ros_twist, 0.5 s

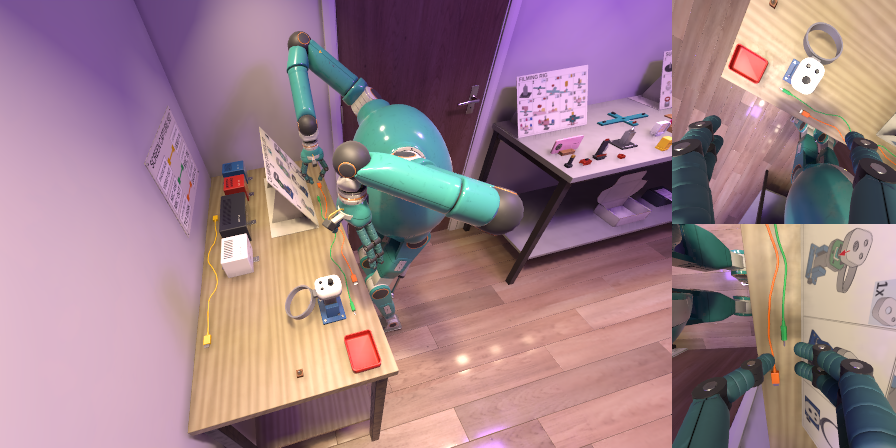R 282 -115 115, -1 0 -100, 100 9 -1, 20, tips 0 -18 145, 12 19 147, -12 18 146. L 225 440 295, 0 0 -100, 53 -85 0, 126, tips 0 75 145, 12 -74 147, -12 -74 147. Base. Camera 309 925 837, -7 -72 -69, -99 15 -7

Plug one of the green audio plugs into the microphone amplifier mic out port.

right_twist: {linear: {x: -0.005, y: 0.003, z: -0.087}, angular: {x: 0.00, y: 0.01, z: 0.00}}
right_gripper: {position: 0.020}
right_thumb: {thumb_x: 0.000, thumb_y: 0.000, thumb_z: 0.000}
right_index: {index_x: 0.000, index_y: 0.000, index_z: 0.000}
right_middle: {middle_x: 0.000, middle_y: 0.000, middle_z: 0.000}
left_twist: {linear: {x: 0.000, y: 0.000, z: 0.000}, angular: {x: 0.00, y: 0.00, z: 0.00}}
left_gripper: {position: 0.126}
left_thumb: {thumb_x: 0.000, thumb_y: 0.000, thumb_z: 0.000}
left_index: {index_x: 0.000, index_y: 0.000, index_z: 0.000}
left_middle: {middle_x: 0.000, middle_y: 0.000, middle_z: 0.000}
cmd_vel: {linear: {x: 0.000, y: 0.000}, angular: {z: 0.000}}
